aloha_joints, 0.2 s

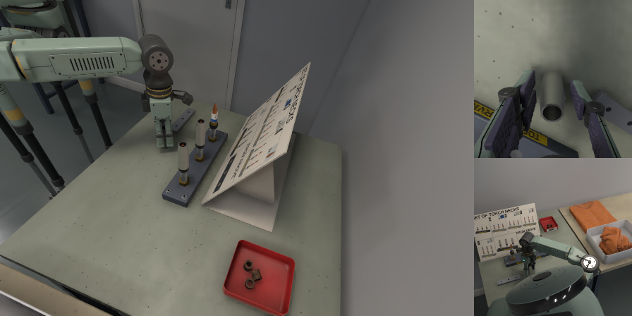R joints 57 105 -84 112 -74 90 11, 673 7 42, 0 0 -100, -71 70 0, 41. Torso joints 616. Base. Camera 1074 -384 526, -26 65 -71, 86 49 14
[0.998, 1.827, -1.466, 1.963, -1.295, 1.565, 0.188, 0.34, 0.616, 0.000, 0.000, 0.000]

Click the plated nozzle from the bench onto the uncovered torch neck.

[0.997, 1.826, -1.467, 1.963, -1.295, 1.565, 0.188, 0.01, 0.616, 0.000, 0.000, 0.000]
